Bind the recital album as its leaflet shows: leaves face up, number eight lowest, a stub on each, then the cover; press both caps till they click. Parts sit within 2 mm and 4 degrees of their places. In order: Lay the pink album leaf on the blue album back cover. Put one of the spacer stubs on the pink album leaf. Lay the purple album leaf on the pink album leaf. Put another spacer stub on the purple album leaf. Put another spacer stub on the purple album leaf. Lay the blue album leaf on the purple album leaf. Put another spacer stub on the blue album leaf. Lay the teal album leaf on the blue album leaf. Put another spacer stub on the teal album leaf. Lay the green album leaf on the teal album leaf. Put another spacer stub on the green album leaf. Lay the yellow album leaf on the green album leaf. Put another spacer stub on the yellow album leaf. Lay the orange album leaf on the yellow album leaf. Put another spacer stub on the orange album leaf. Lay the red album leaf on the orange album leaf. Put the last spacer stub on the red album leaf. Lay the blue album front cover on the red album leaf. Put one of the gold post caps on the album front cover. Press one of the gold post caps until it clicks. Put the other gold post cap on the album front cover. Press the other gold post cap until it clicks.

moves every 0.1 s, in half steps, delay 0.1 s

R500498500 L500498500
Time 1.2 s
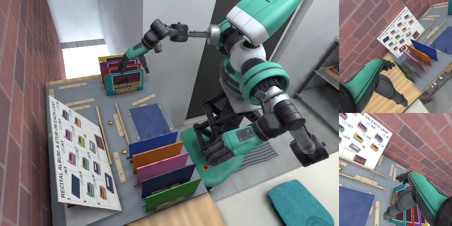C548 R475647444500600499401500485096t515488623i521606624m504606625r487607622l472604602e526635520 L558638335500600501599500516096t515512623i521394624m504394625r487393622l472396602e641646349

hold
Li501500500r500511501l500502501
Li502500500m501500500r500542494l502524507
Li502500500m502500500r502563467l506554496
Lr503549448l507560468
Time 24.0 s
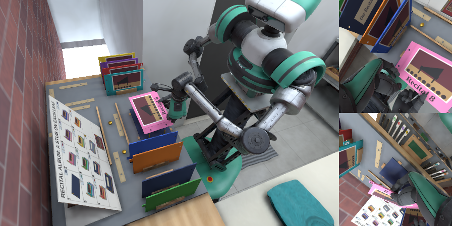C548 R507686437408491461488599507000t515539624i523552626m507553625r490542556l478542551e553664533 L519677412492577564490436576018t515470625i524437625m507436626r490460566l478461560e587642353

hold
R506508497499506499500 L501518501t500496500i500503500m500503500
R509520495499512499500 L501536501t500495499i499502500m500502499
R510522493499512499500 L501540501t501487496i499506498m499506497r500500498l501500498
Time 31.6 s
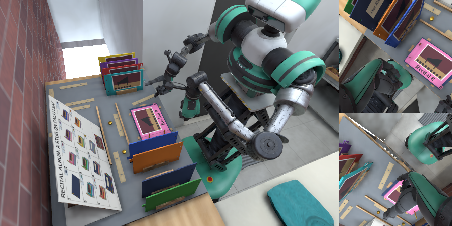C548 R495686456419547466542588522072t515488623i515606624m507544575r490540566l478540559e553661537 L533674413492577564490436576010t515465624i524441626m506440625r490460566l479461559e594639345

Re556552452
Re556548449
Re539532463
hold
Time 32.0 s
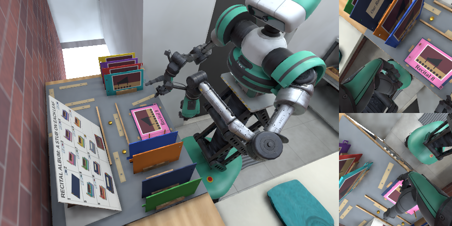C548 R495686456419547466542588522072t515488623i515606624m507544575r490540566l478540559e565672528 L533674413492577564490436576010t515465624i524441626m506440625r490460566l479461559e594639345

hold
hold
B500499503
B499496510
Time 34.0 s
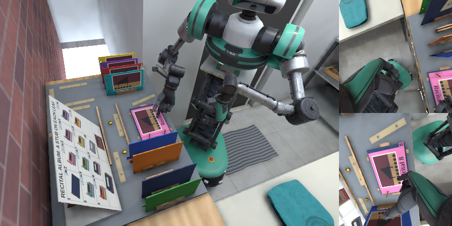C548 R503686415458547422518588544072t515488623i515606624m507544575r490540566l478540559e514674514 L559674405453577544444436552010t515465624i524441626m506440625r490460566l479461559e649639392

B496482544
B497486534
B498490523
B498495513
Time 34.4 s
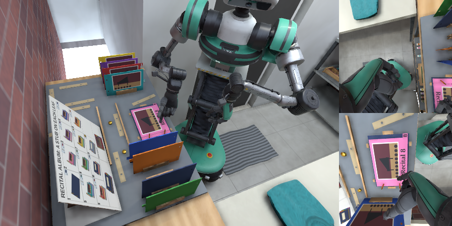C548 R507686408469547417512588546072t515488623i515606624m507544575r490540566l478540559e505674507 L565674406448577537437436544010t515465624i524441626m506440625r490460566l479461559e656639405

hold
L503498500
hold
hold
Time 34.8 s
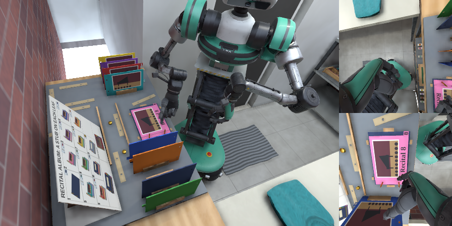C548 R509686407471547416510588546072t515488623i515606624m507544575r490540566l478540559e503674506 L566674406447577536436436543010t515465624i524441626m506440625r490460566l479461559e657639408

hold
R486488505491512503500t500511502i500495502
R473478509483528508500t500516501i500489502
R461472515473540512500t500515498i500489501
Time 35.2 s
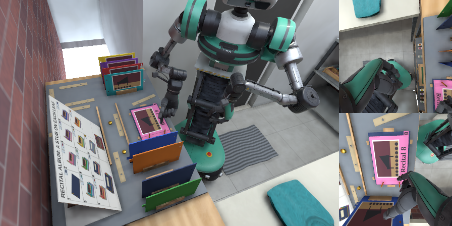C548 R507685407468544416511589543069t515491624i515604624m507544575r490540566l478540559e503674507 L566674406447577536436436543010t515465624i524441626m506440625r490460566l479461559e657639408

R453468517467550515500t500511492i500489497e518508533
R449470516464554515500t501511484i500490491e525510526
R450472514461556515500t500509486i500488484e526510519
R450476514460556516500t500510491i501489486e525510515
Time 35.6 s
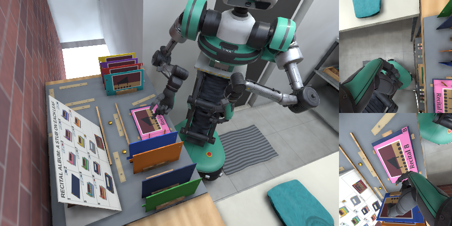C548 R496678411437521426513598517040t516511616i515587622m507544575r490540566l478540559e507675512 L566674406447577536437436543010t515465624i524441626m506440625r490460566l479461559e657639408

R450480514459554515500t500509496i501490492e527512508
R450484514459552515500t501503498i501497497
R450490514459554515500t501503499i501496499
R449492513456552515500i500496500
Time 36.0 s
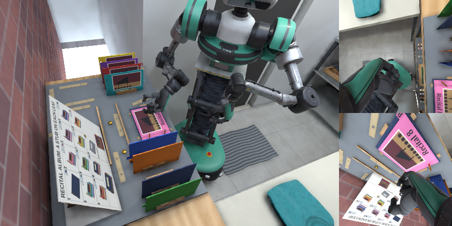C548 R484673415411495455503599483023t516521606i516574608m507544575r490540566l478540559e512677513 L566674406447577536436436543010t515465624i524441626m506440625r490460566l479461559e657639407

R449494513454552513500
R449496516454550513500t499499500i500499500m500500499
R449498516453550515500t500504499i501494498m500500497r500500498l501500499
R447502517453548515500t500499500i500499500m499500500r500501500l501500501
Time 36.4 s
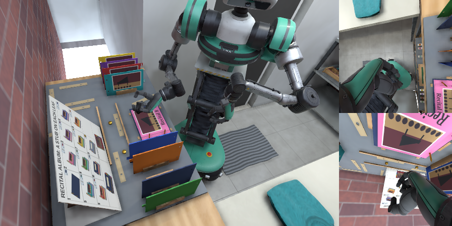C548 R472671420403477497481587454020t517522606i517570608m507544574r490540566l478540559e517679509 L566674406447577536436436543010t515465624i524441626m506440625r490460566l479461559e657639407

R447502517453548515500t500504499i500496499m500500499r500500499l500500499
R447504517452546516500t500499501i499503501m500500501r500500501l500500501
R447504520452546516500m500500501
R447506523450544514500
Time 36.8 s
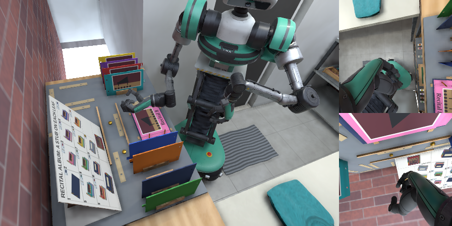C548 R461672425413473541452563439016t517525606i517567607m506544573r490540565l479540559e519679500 L566674406447577536436436543010t515465624i524441626m506440625r490460566l479461559e657639407

R447506523450544514500i500501500e481486457
R446506524452544516500e475482457
R446504527450544517500
R447506529450542517500
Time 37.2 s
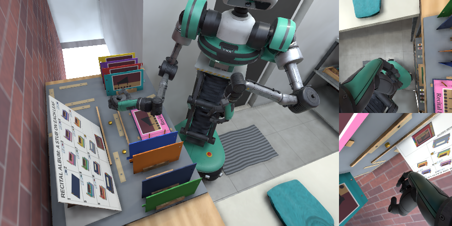C548 R450674432435486575425533442019t517523607i517570608m506544574r490540566l479539560e516676490 L566674406447577536437436543010t515465624i524441626m506440625r490460566l479461559e657639407

R447506531449542519500
R446504533449542519500
R446504533449542519500
R445506536450542520500
